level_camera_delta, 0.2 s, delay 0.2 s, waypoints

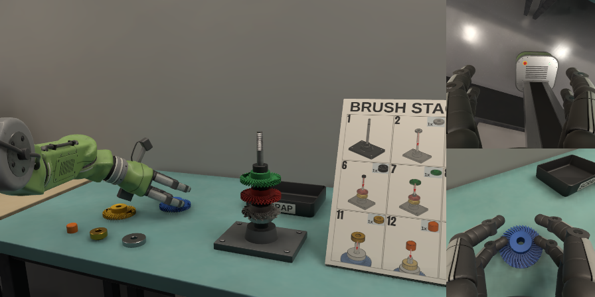R -122 323 947, 73 50 48, 55 0 -84, 43, tips 18 -30 147, 18 29 147, -18 29 146, -18 -29 146. L -664 193 651, 0 100 0, 99 0 -11, 126, tips 18 74 147, 18 -74 147, -18 -74 147, -18 74 147. Base. Camera 360, -1 23 97, 100 4 0

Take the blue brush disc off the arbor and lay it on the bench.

R500485495500500500504t500499500i500502500m500506500r500495500 L501500500 B500500500
